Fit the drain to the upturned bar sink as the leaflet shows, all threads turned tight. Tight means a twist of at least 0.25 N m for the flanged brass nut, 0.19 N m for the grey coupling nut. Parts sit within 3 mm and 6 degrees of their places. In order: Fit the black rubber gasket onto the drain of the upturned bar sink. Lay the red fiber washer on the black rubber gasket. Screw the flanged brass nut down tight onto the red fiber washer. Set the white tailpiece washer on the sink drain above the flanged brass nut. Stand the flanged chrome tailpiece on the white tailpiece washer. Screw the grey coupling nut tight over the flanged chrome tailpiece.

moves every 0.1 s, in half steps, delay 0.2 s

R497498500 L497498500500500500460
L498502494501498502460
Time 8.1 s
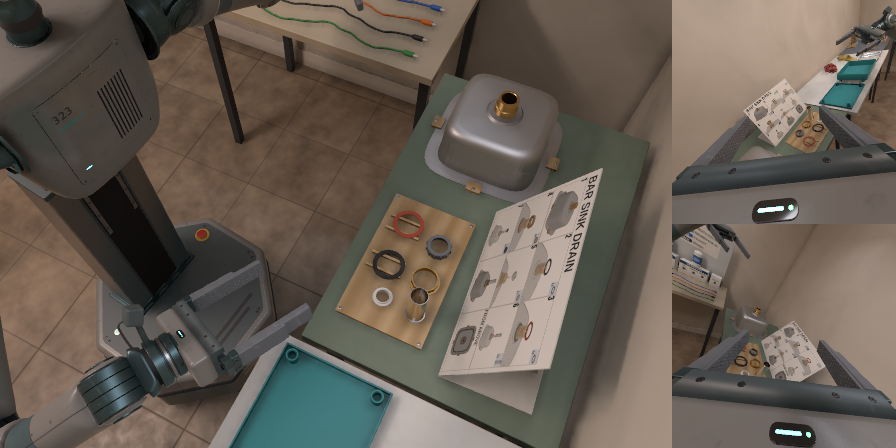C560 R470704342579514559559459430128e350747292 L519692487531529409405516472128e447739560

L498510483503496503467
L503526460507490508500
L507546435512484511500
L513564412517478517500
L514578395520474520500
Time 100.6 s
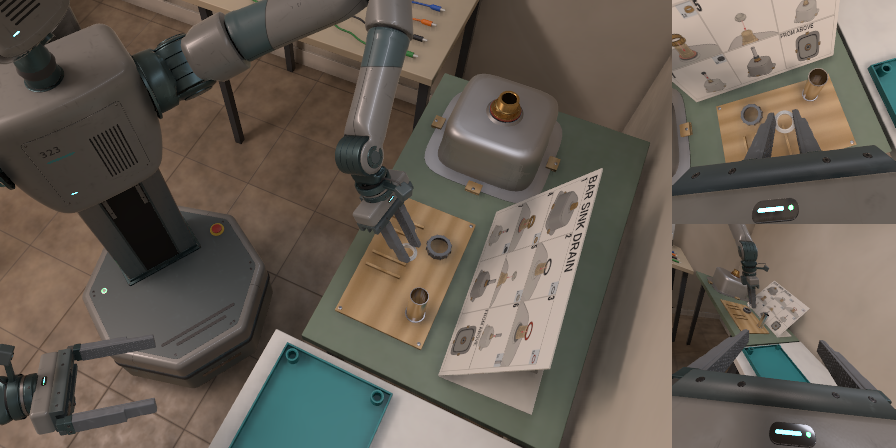C560 R415739321596514523526459412128e285781323 L531775397540587472445499417032e513685497

L580442613503474500500e483626605
L579442611502474499500e486668587
L578444613502474499500e489706557
L580442616502472499500
L581442620503470500500
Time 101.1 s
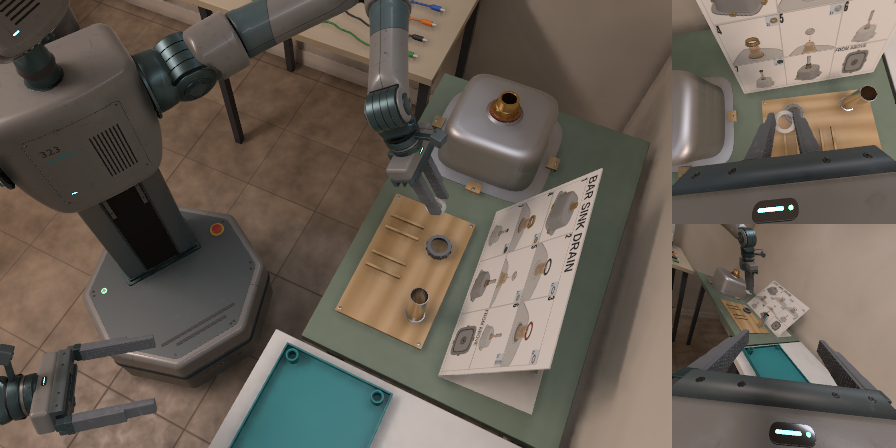C560 R415739321596514523526459412128e285781323 L546764418544587479460499409032e509712518

L583444624503470500500
L584446629504470499500
L585452630503470497500
L588462633503470497500e488526511
L588470633502468499500e486510520
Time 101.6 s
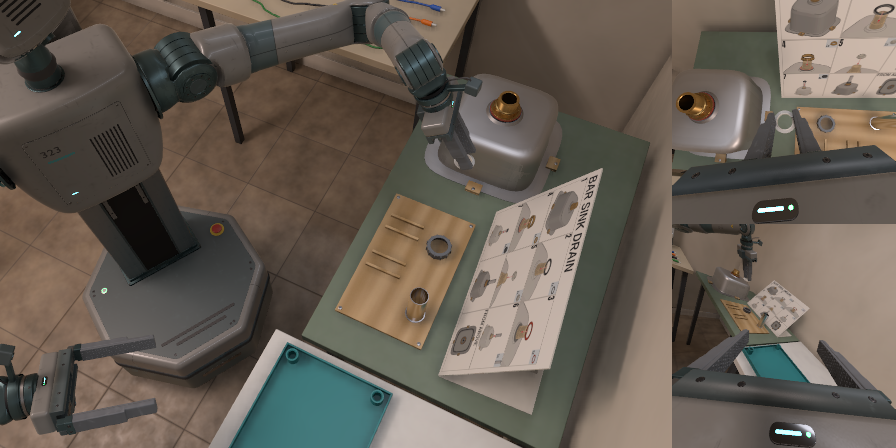C560 R415739321596514522526459412128e285781323 L562754440546588487476498403032e507736519

L589478635502468499500e487498522
L590484633502470499500e490500516
L587492629503472497500
L583496622503474497500
L566508599503478497500
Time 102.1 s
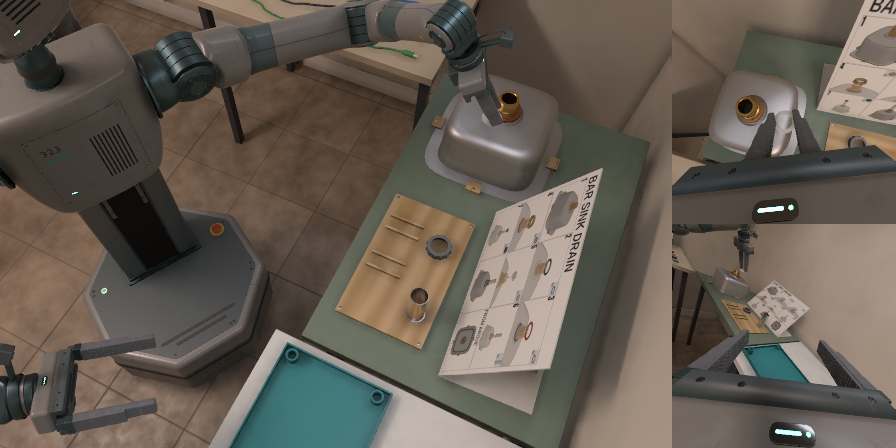C560 R415739321596514522526459412128e285781323 L579749464548588496495498400032e504739522

L546518571502484499500
L525522544502490499500
L513518524502494499500
L505512512
L500504506502498499500
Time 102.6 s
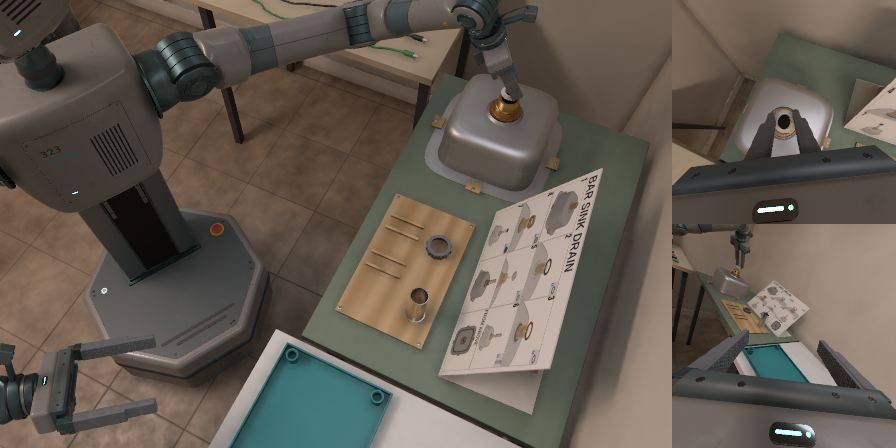C560 R415739321596514522526459412128e285781323 L590752480548588502506499400032e503741523

hold
hold
hold
hold
L497498500
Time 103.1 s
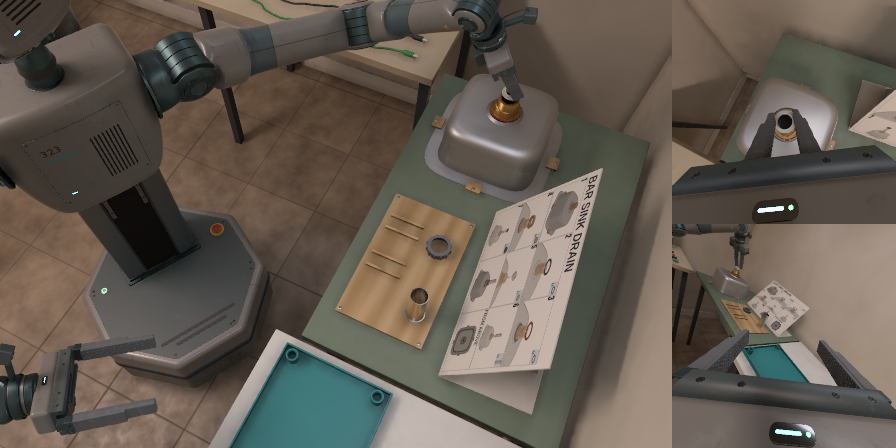C560 R415739321596514522526459412128e285781323 L590753481548587503507500400032e503742523

L497496500
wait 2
L496502498
L496510498
L496514498
L496516501
L496512501
L496510501
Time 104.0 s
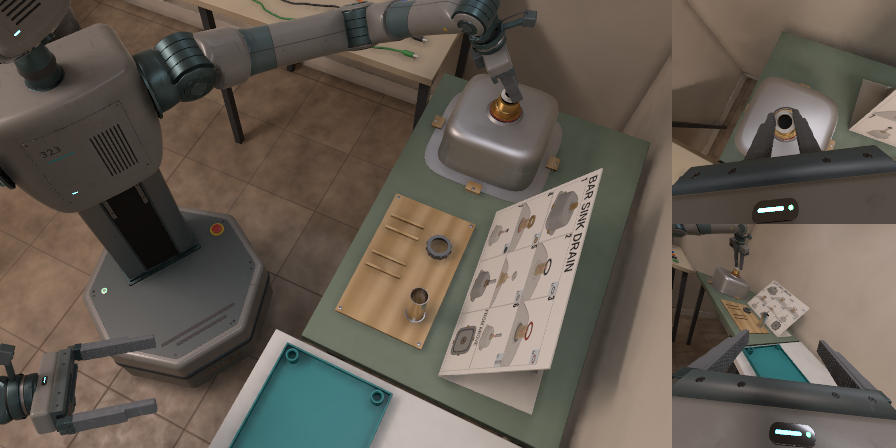C560 R415739321596514522526459412128e285781323 L590755480548587503507500400032e503743523

hold
L497502500
hold
hold
hold
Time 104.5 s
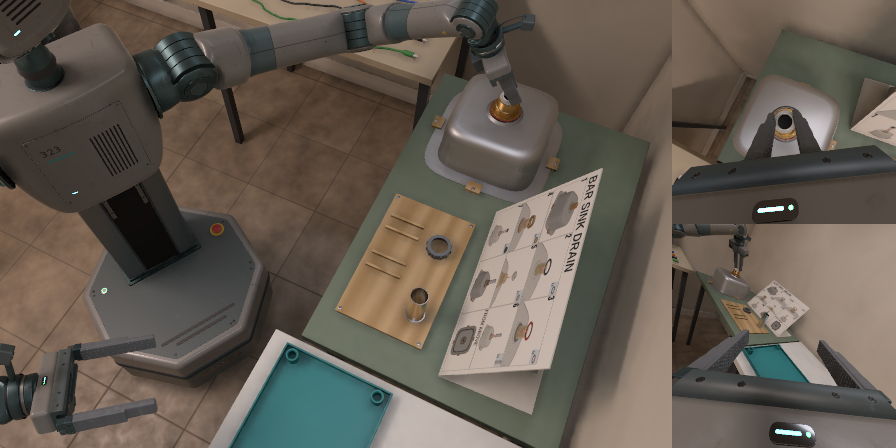C560 R415739321596514522526459412128e285781323 L590757480548587503507500400032e502744523

L498498501500500500510
L498496501
hold
hold
hold
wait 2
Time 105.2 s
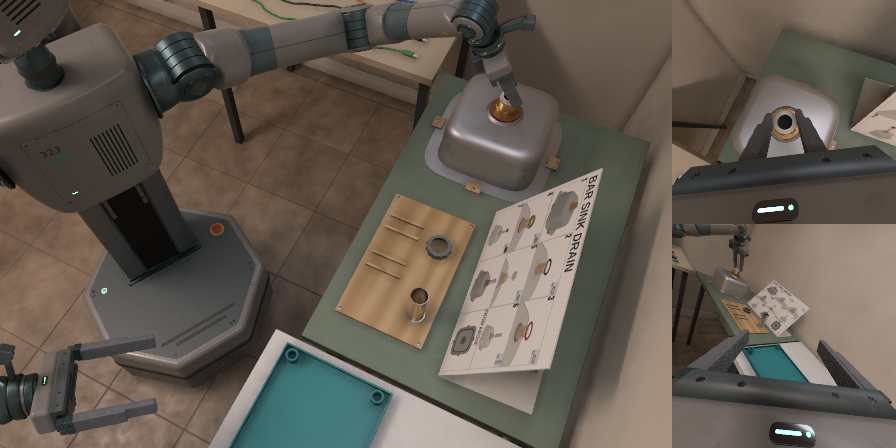C560 R415739321596514522526459412128e285781323 L590757480548588503507500400042e502744523

hold
L497482500
L495468497500500500514
L486452481499504498500
L476444460499508498500
L459452426499516498500
L446468396500520500500
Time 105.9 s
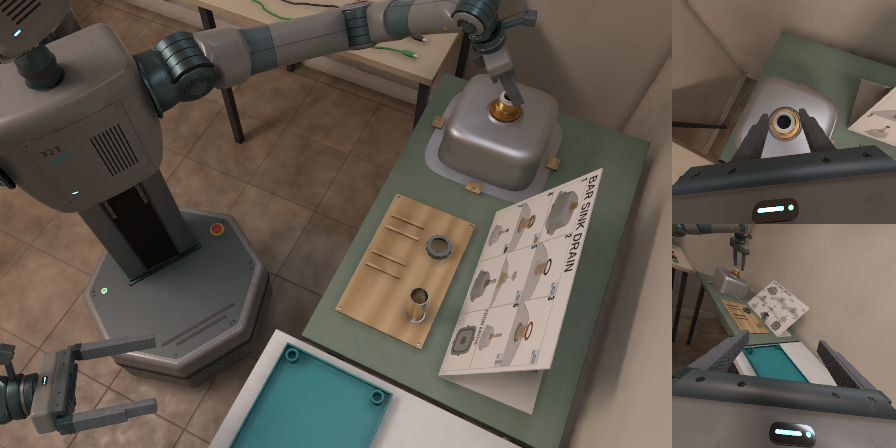C560 R415739321596514522526459412128e285781323 L589752478549587502506500400056e503741523

L435486374500524500500
L428496363499526498500
L424504359499528498500
L424508356499530498500
L423512355499530498500
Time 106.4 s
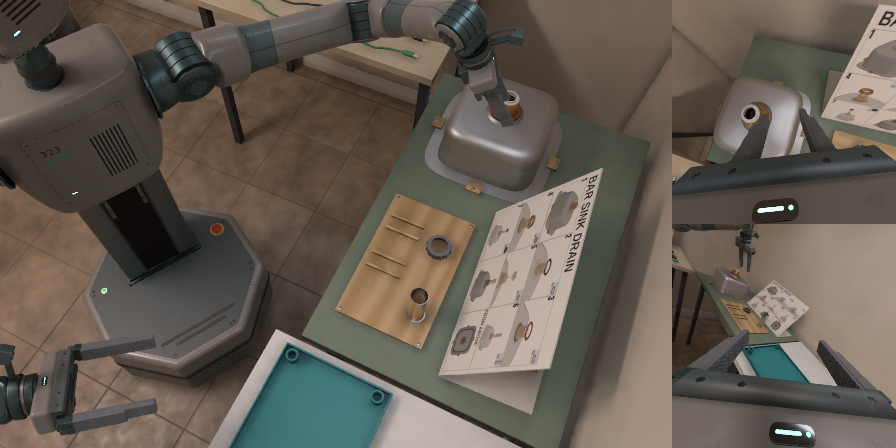C560 R415739321596514522526459412128e285781323 L578748456549587496491500400056e506733521

L423518355499530498500
L423524357497530500500
L421530359497530500500e512352465
L423532360497530500500e514354443
L421534359497530500500
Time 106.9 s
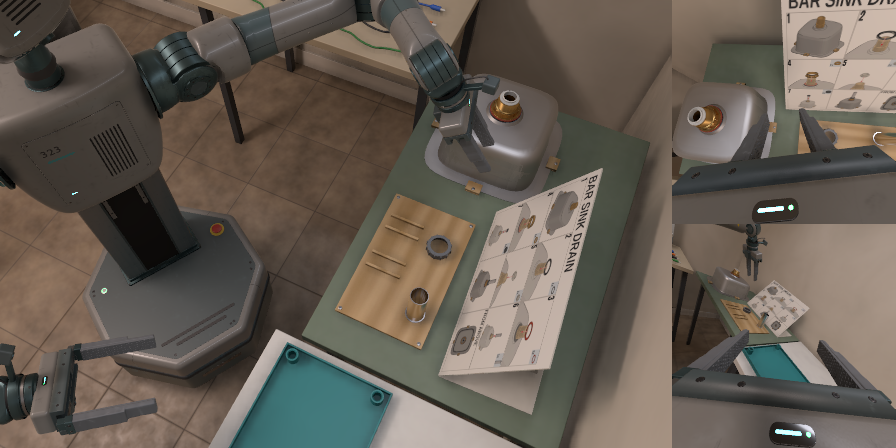C560 R415739321596514522526459412128e285781323 L565752428549586487473501404056e509710518

L422534356497530500500
L422534356497530500500
L420534354497530500500
L420534354498530501500
L420534354498530501500
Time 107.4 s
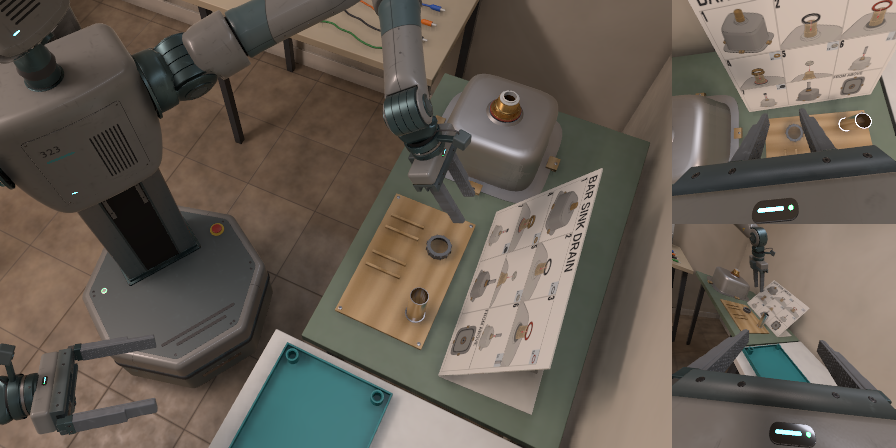C560 R415739321596514522526459412128e285781323 L551758402547585478456501410056e512685500

L422532356497530500500
L424532362497530500500
L429532373497528500500e504482377
L444536400497522500500
L461540431497516500500
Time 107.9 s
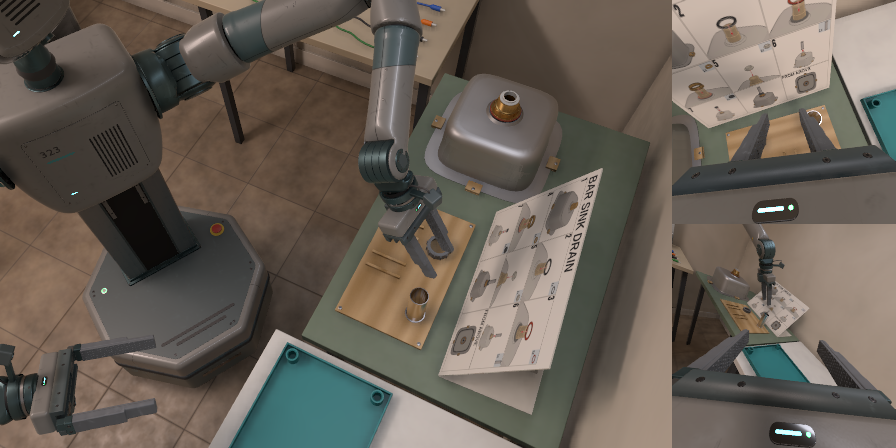C560 R415739321596514522526459412128e285781323 L537765375542585469440501420056e513674475

L477534462
L487524482
L493512492
hold
hold
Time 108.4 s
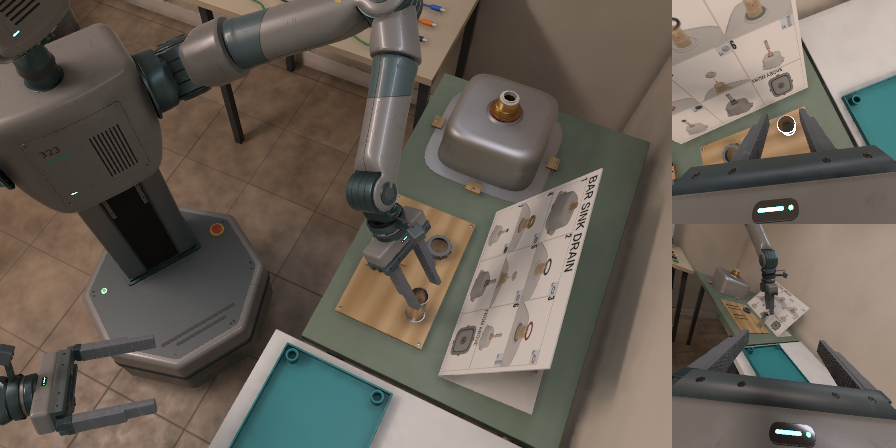C560 R415739321596514522526459412128e284781323 L532771366540585466434500424056e514676465

L498500501
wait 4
L500498503
hold
hold
L498508501
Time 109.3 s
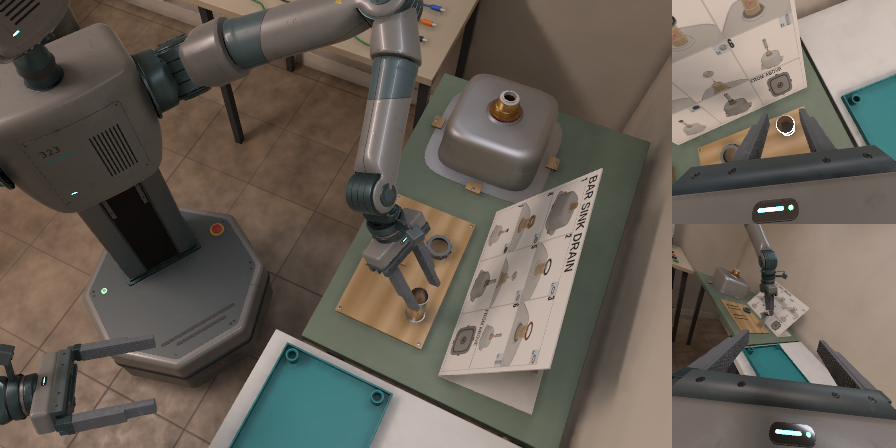C560 R415739321596514522526459412128e284781323 L532772366540585465434500425056e514676465

L498520501
L498536501
L498546501
L498554501
L498556501
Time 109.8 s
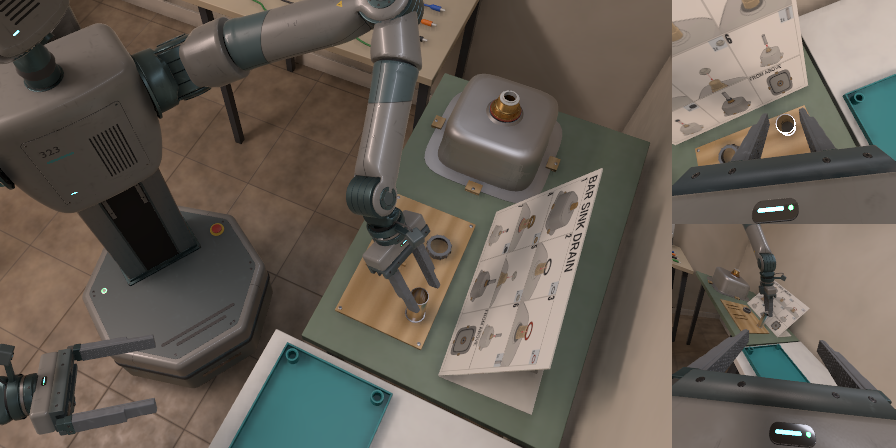C560 R415739321596514522526459412128e285781323 L532776366540585466434500425056e515678464

L498554501
L498546501
L498534501
L498522501
hold
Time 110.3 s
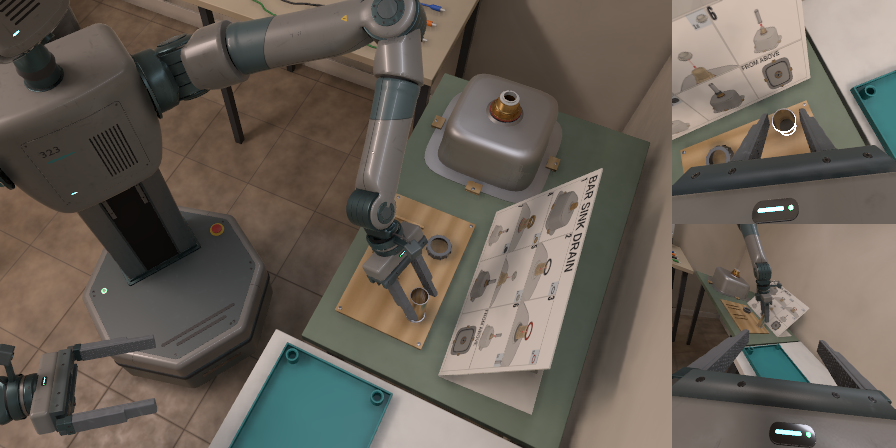C560 R415739321596514522526459412128e285781323 L532786366540585465434500425056e516683461

R498498501
hold
L498498501500500500475
hold
hold
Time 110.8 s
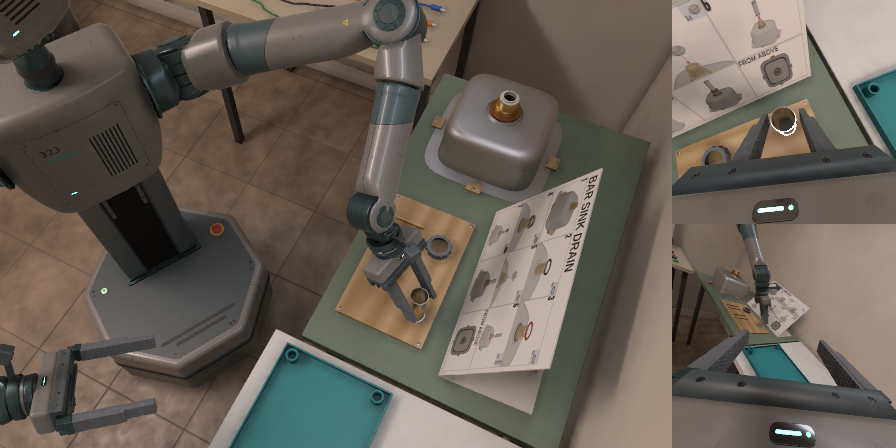C560 R415739321596514522526459412128e285781323 L532788366540585465434500425055e517684460

hold
hold
L498498501500500500493
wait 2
L498486501
L498470504
L505442514500498500500
L514422531500494500500
L529414560500488500500
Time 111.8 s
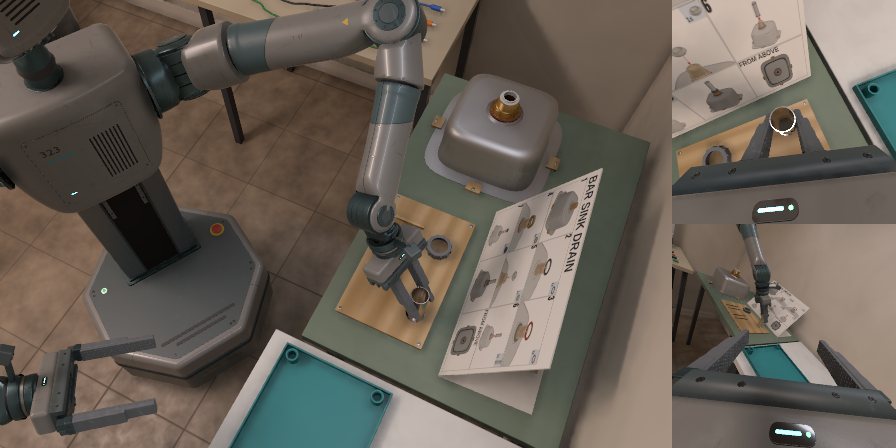C560 R415739321596514522526459412128e285781323 L533786366540585466434500425038e516683462

L544418589500482500500
L555426611500476500500
L561432624500474500500
L564436627500474500500
L565436629502474499500
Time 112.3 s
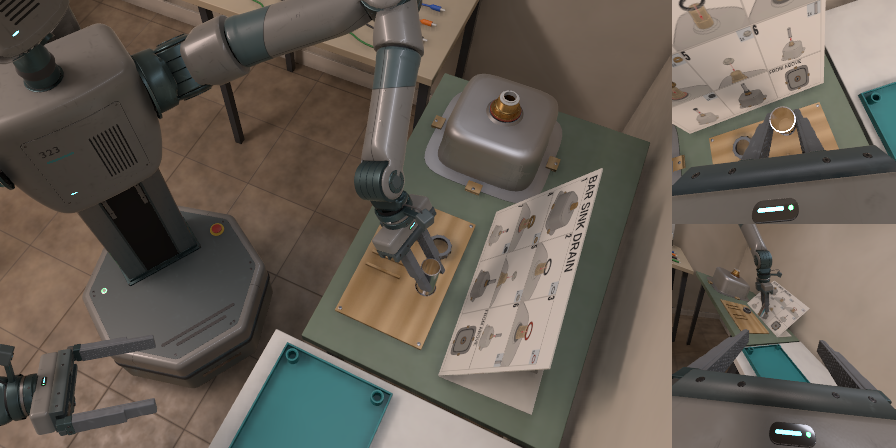C560 R415739321596514523526459412128e285781323 L540771380543585469442500419038e514680481

L565436629502472499500
L565436629502472499500e484564612
L564434630502472499500
L565434632502472499500
L565434632502472499500
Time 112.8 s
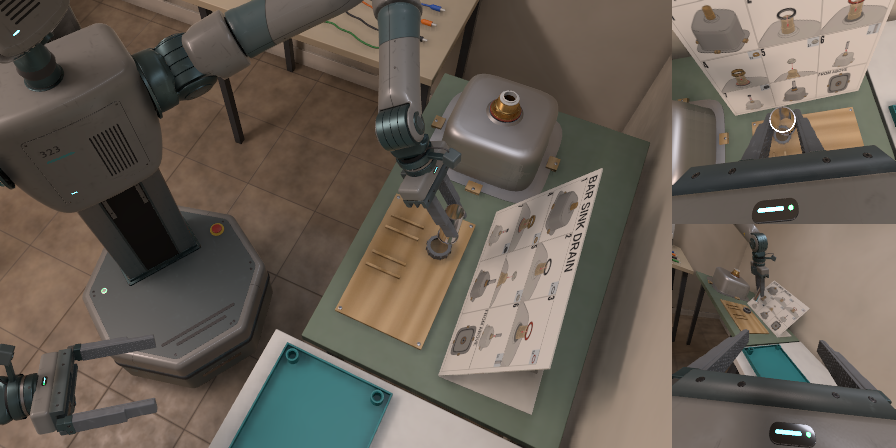C560 R415739321596514523526459412128e285781323 L551760401547585476455499411038e512687501

L565436632502472499500
L565438632502472499500
L565440632502472499500
L565446635503472500500
L565452637503472500500e494588508
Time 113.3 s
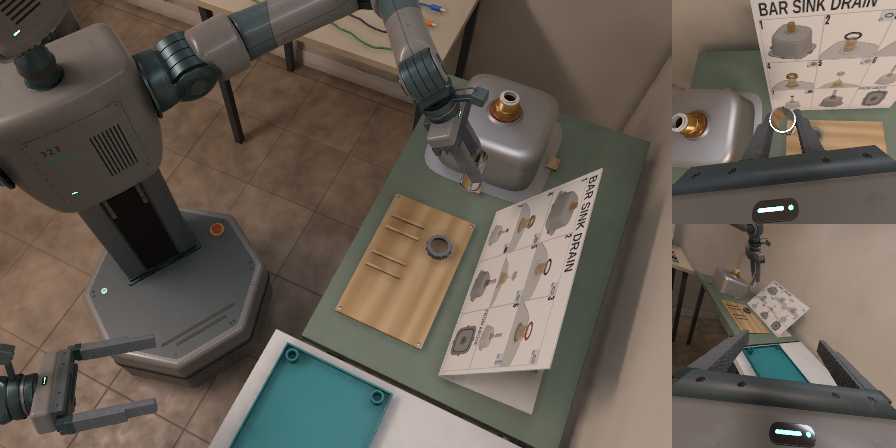C560 R415739321596514523526459412128e285781323 L565747428551585485472499404038e509713519

L566462642503472500500
L567470643502472499500
L570480646502470499500
L568488645502470499500
L565494640502472499500
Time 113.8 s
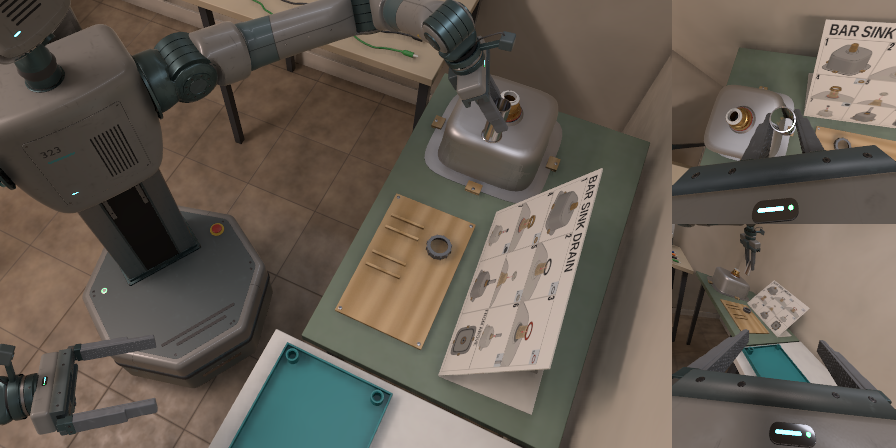C560 R415739321596514522526459412128e285781323 L578739454552585493489499401038e508730520

L558500627502476499500
L545510599503480497500
L529520570
L516522539
L507518520502496499500
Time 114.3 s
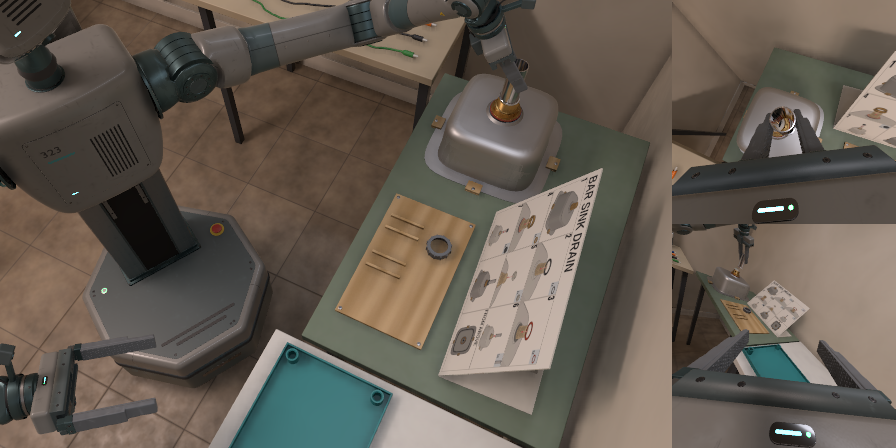C560 R415739321596514522526459412128e285781323 L589740477552585501504499400038e506738520

hold
hold
L497498503
hold
hold
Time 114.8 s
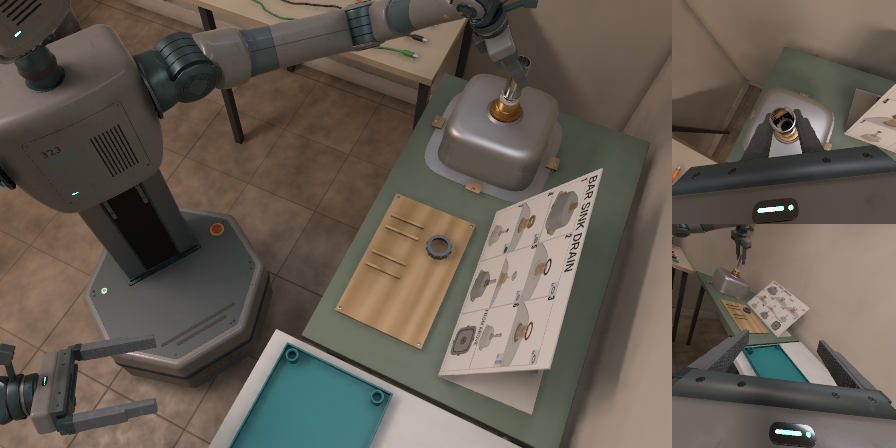C560 R415739321596514522526459412128e285781323 L591743481553585504507500400038e505740520

hold
hold
L496496498
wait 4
L496502501e497496505
L496508501e495494510
L496514501e492498512
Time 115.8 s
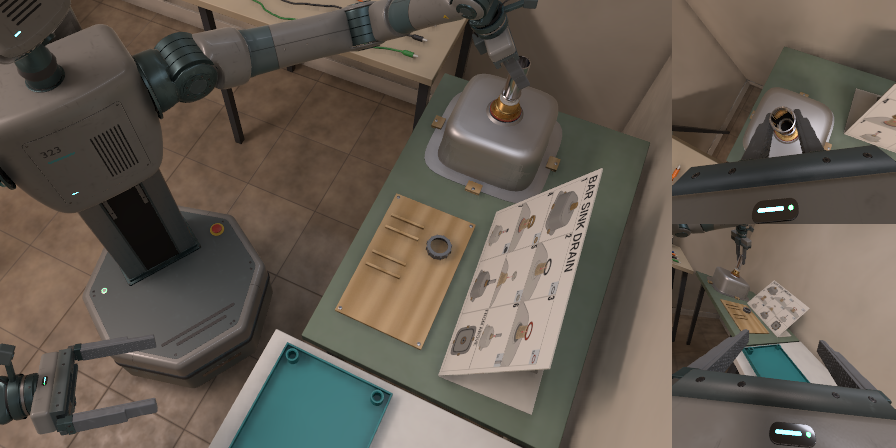C560 R415739321596514522526459412128e285781323 L591743480553585504507500400038e505740520

L496516501e494500511
L497514500
L497510500
hold
hold
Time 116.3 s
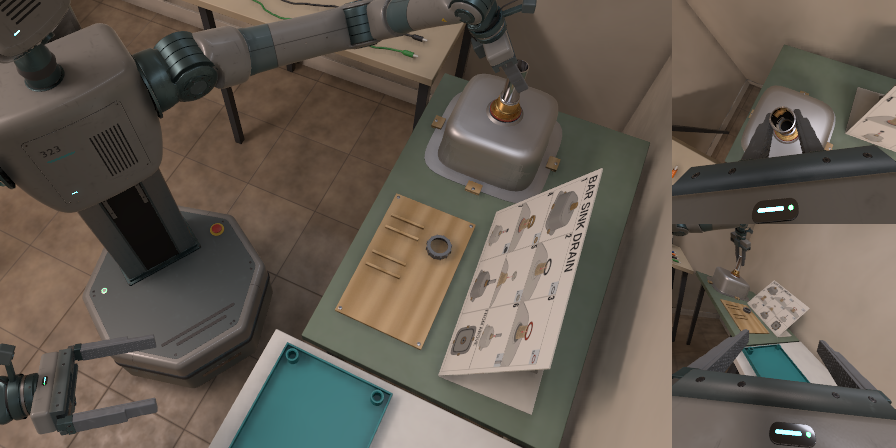C560 R415739321596514522526459412128e285781323 L591746480553585504507500400038e504740523

hold
hold
L497498503500500500519
L497496503
hold
L497496500
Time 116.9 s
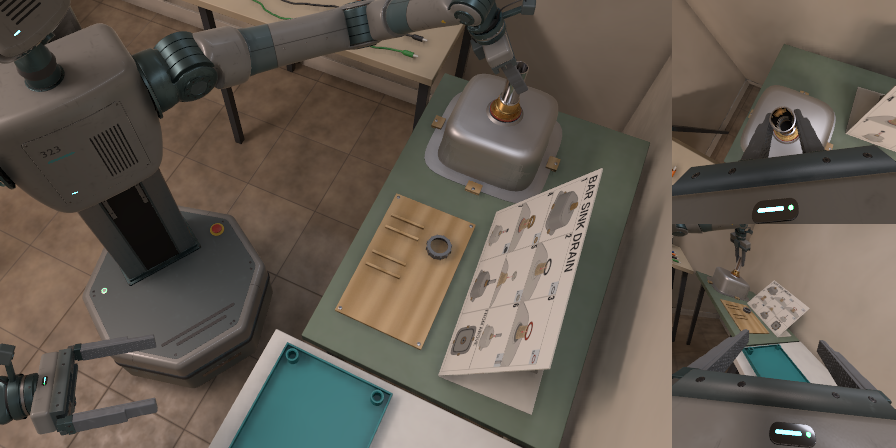C560 R415739321596514522526459412128e285781323 L591747480553585504507500400057e504741523

hold
L497496500
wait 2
L496484501
L497468500
L497436500
L496410498500500500515
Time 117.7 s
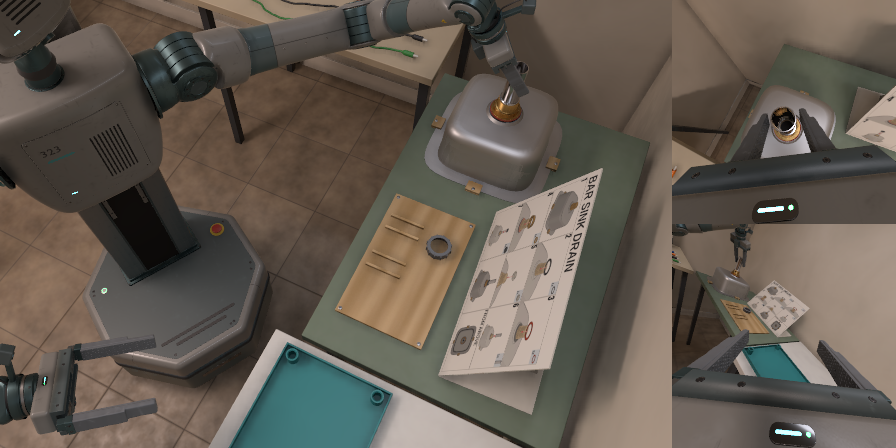C560 R415739321596514522526459412128e285781323 L591746480553585504507500400057e504740522

L492396491501502502500
L483398478501504504500
L466422450501508510500
L450450422502512514500
L435480395503516521500
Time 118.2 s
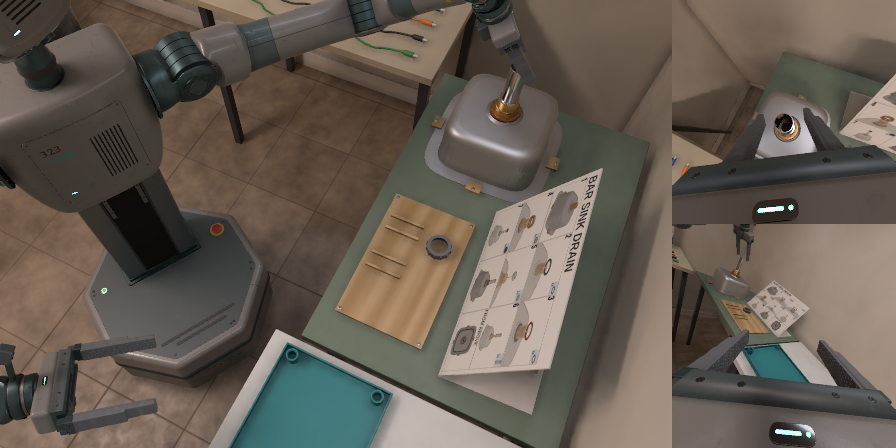C560 R415739321596514522526459412128e285781323 L590730478552586503506500400072e507724521

L424502380504518523500
L420522376504520526500
L419540374502520527500
L422554377502522527500
L423566379501522528500e511430455
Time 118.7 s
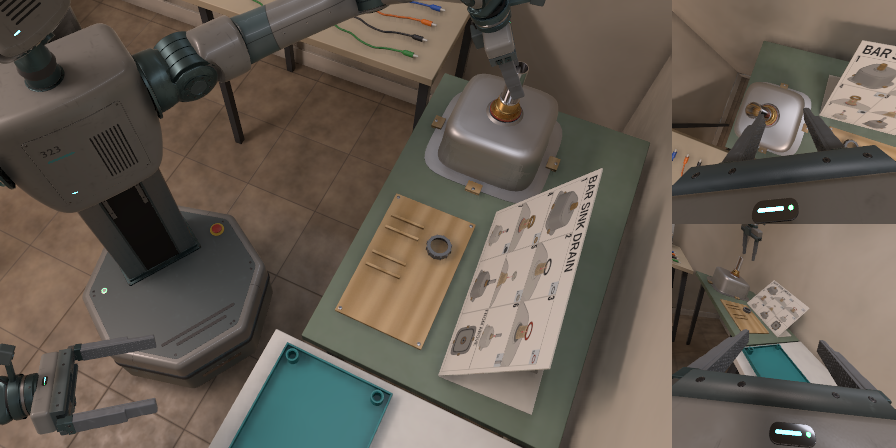C560 R415739321596514522526459412128e285781323 L578728458540592501495503400072e509706518

L423570382501522528500e513434446
L423574382501522528500e516438436
L423574382502522527500e516438427
L423574382502522527500e518442415
L423574382502520527500e519448406
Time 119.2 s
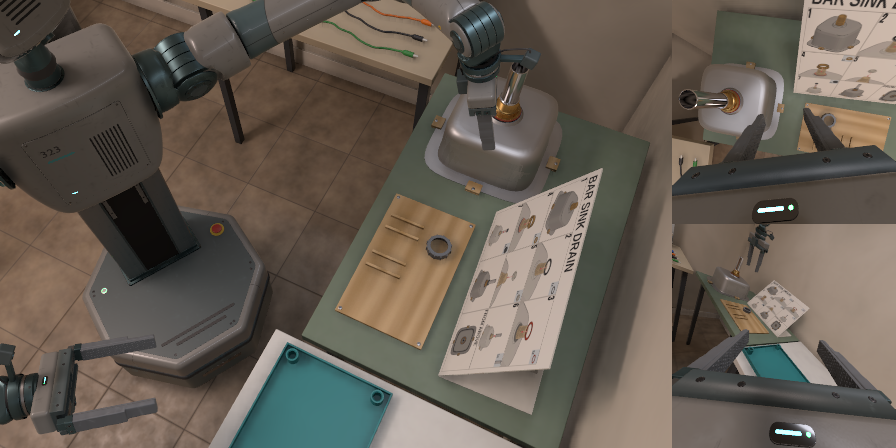C560 R415739321596514522526459412128e285781323 L564741435523597499481504402072e511693508

L425576385502520527500e519458401
L432586392501518526500e519474401
L439600407500518521500e520492408
L456620432499512517500e519514428
L470634457e519530446
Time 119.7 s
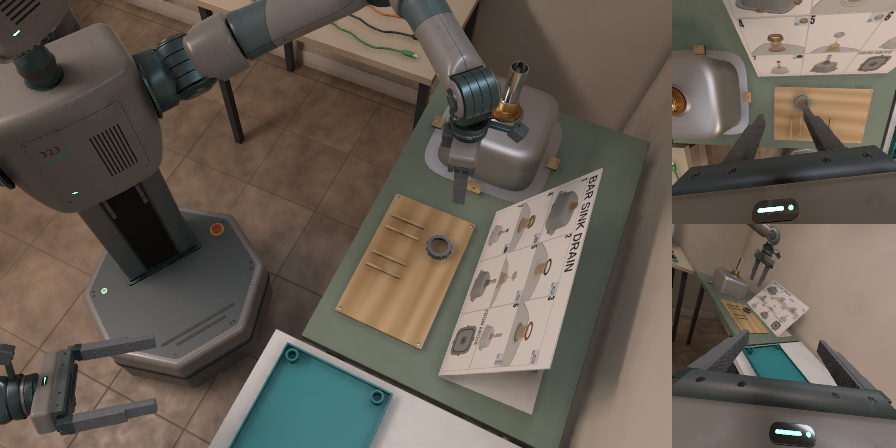C560 R415739321596514522526459412128e285781323 L551755414506600501468502405072e514685491

L484640479e518542463
L491636492498502501500
L496614498e512530474
L497588500e506512473
L497556500e503500476
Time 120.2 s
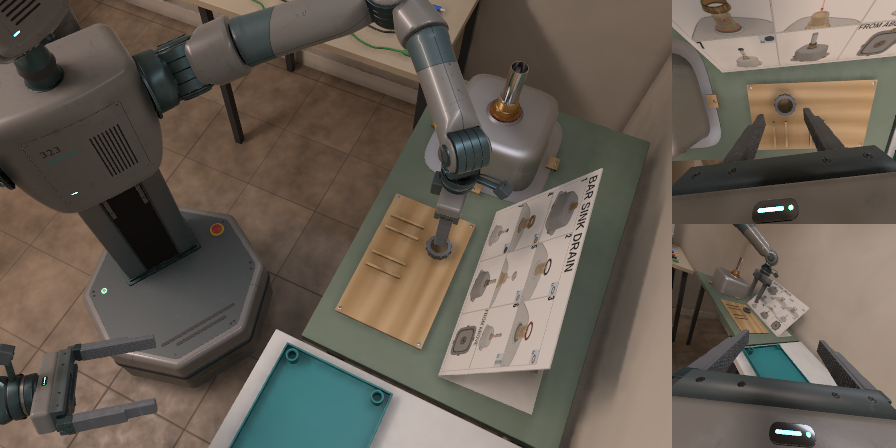C560 R415739321596514522526459412128e285781323 L546781406500600501464501407072e518691483

L498532501
L498514501
hold
hold
hold
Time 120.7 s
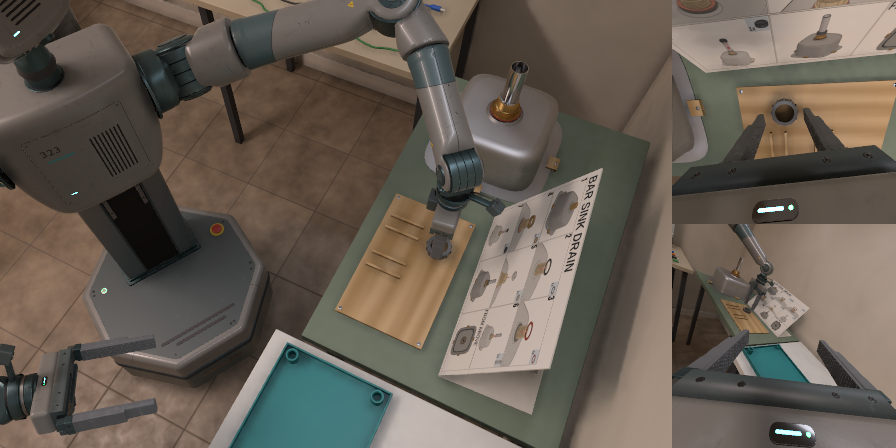C560 R415739321596514522526459412128e285781323 L546791406500600500464500407072e518691480

hold
L496508501
L494522500
L494536500e503504479
L494542500e502498472
L497536500e502498475
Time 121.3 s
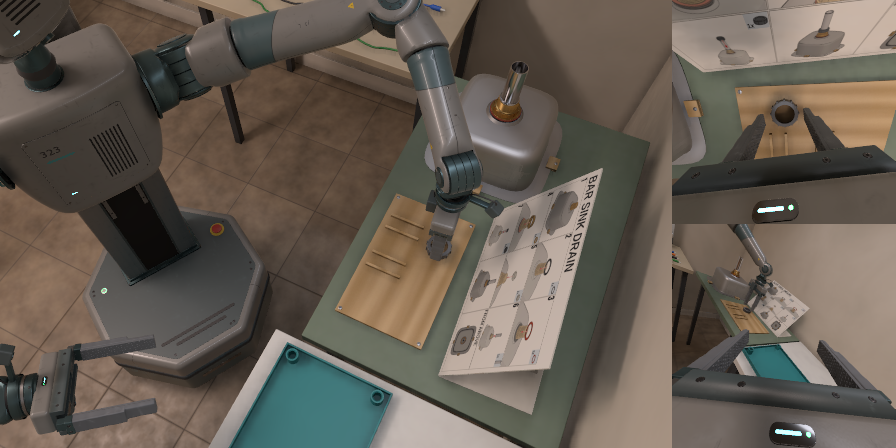C560 R415739321596514522526459412128e285781323 L546794406500600500464500407072e518691479

L498524501e501498480
hold
L497504503
hold
L497498500498500501472
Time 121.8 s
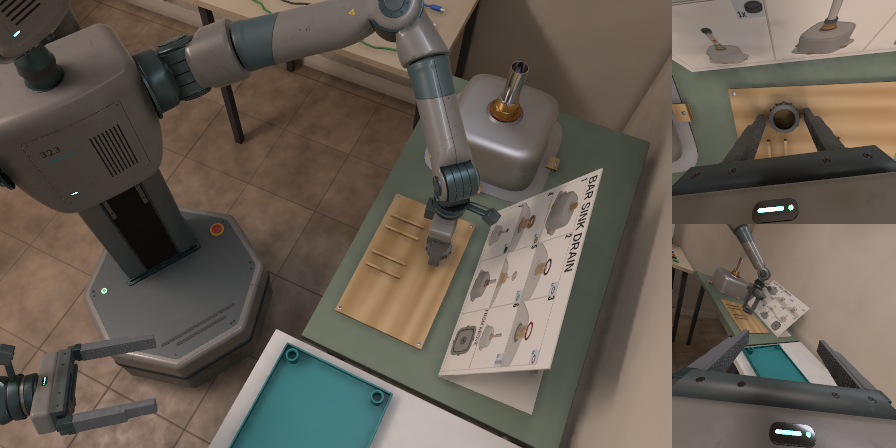C560 R415739321596514522526459412128e285781323 L546799406500600500464501407072e518691476

hold
hold
hold
hold
hold
hold
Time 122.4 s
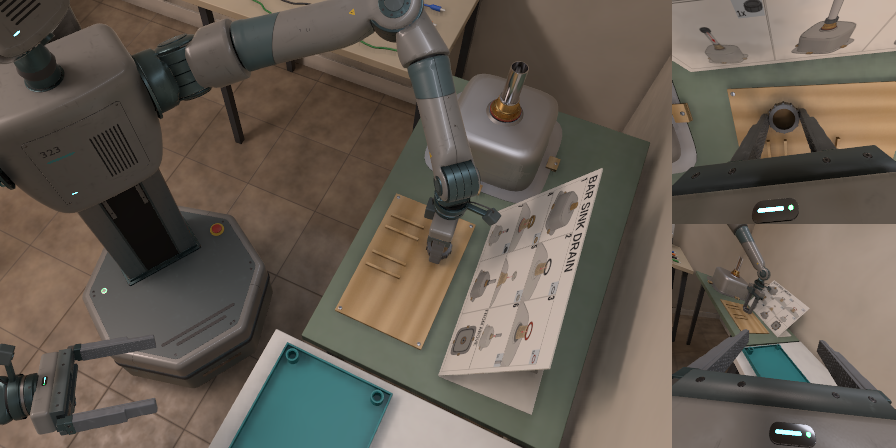C560 R415739321596514522526459412128e285781323 L546799406500600500464500407057e518691477

hold
L497486503
L498468504
L504438510502496499500
L510412520502488499500
L520396541502476499500
L530392561500464500500
L539394578500454500500
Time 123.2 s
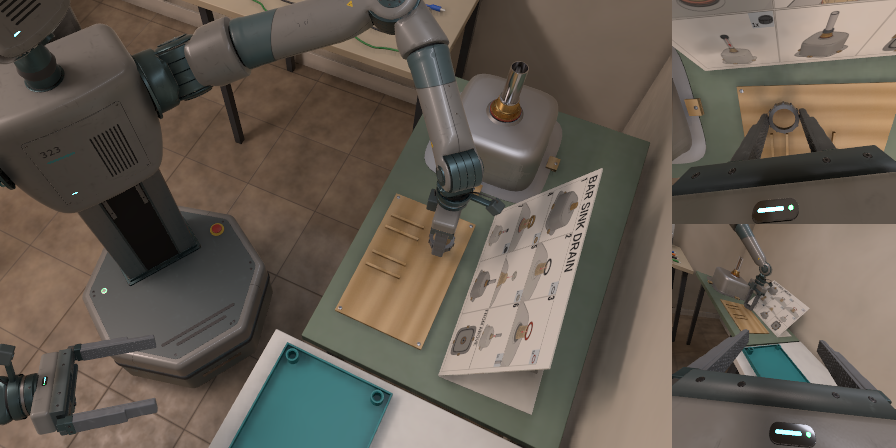C560 R415739321596514522526459412128e285781323 L547788408500600500468500405057e517687482

L544394584501450502500e482496574
L545396585501448502500
L545396585501448502500
L547396587503448500500
L545396588503448500500
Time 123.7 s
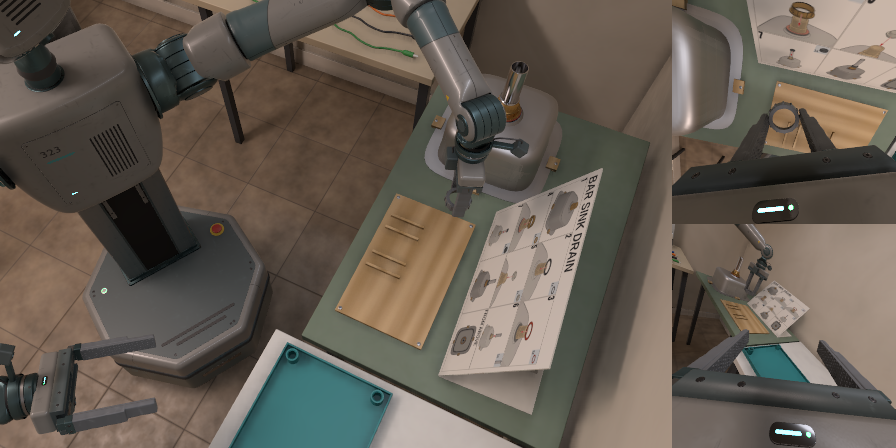C560 R415739321596514522526459412128e285781323 L556768423500600499500499400057e513686497

L545396588502448499500
L545396588502448499500
L545396588502448499500
L545396588503448500500e486482518
L545398588503448500500e488476508
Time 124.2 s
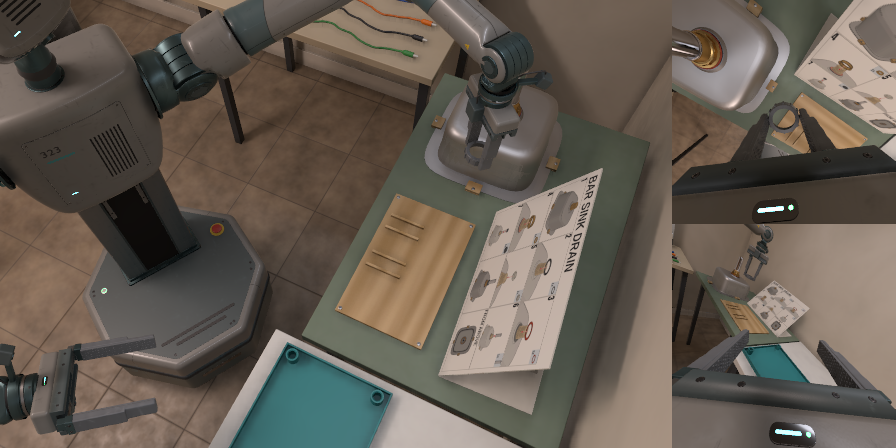C560 R415739321596514522526459412128e285781323 L565749440500600499533499406057e510685506

L547402590503448500500
L551412594502448499500
L553426600502448499500
L558446606502448499500
L561466612502448499500
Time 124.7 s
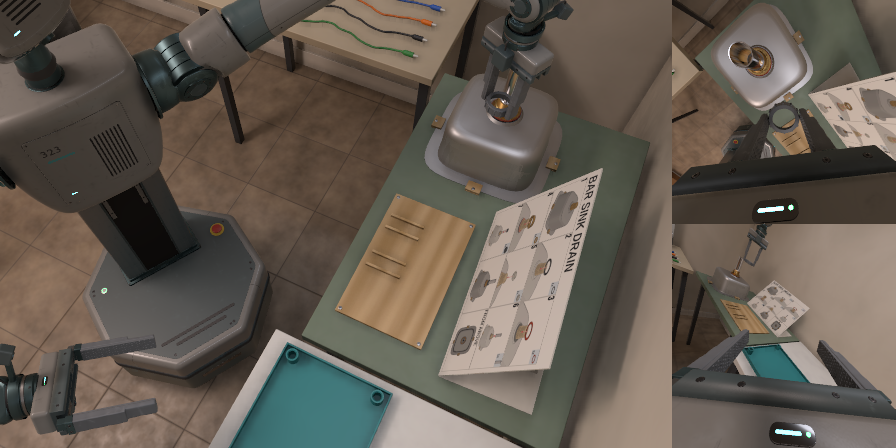C560 R415739321596514522526459412128e285781323 L575731457500600499563500423057e508681508

L559480610502450499500
L554492601502456499500
L540508579502466499500
L528520556502478499500
L515524532
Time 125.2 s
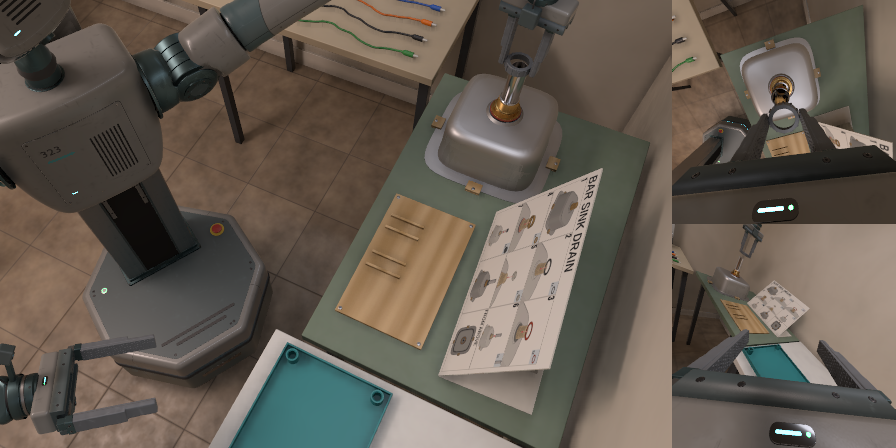C560 R415739321596514522526459412128e285781323 L586728477499600499584500446057e508679506

L506520516502494499500
hold
hold
hold
hold
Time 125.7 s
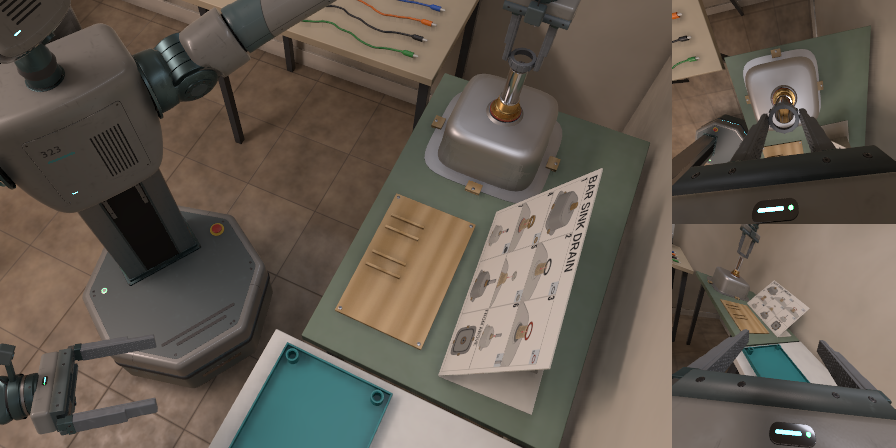C560 R415739321596514522526459412128e285781323 L588732480500600500587500451057e508681507

hold
L497506500
L496514498
L496524498
L496528498
L497522500
L496516501500498500500
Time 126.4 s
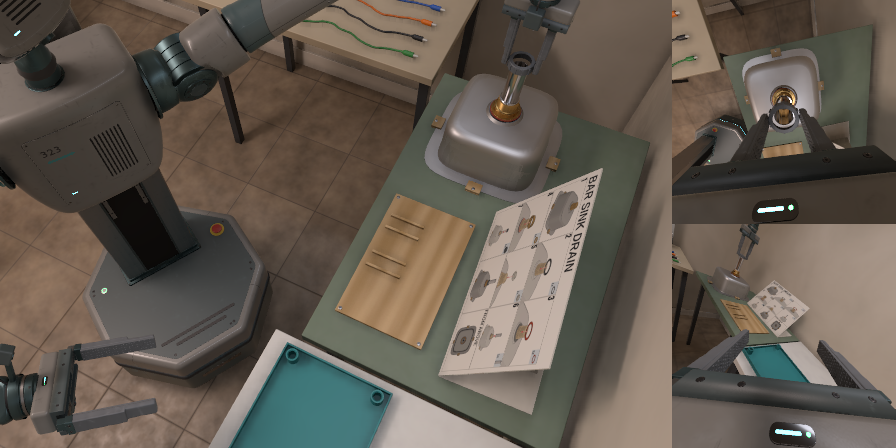C560 R415739321596514522526459412128e285781323 L588735480500600500587500451057e508683508

L496510501500486500500
L496506501500474500500e503510500
L496504501500464500500
L496504501500458500500
L496502501500456500500
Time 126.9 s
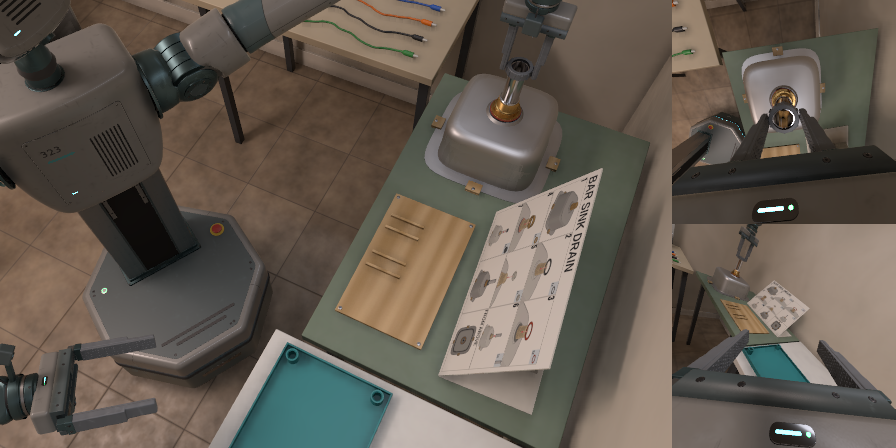C560 R415739321596514522526459412128e285781323 L588738480500600500592500460057e509685509

L496500501500454500500
L496500501500456500500
L497500500500458500500
L497500500500468500500
hold
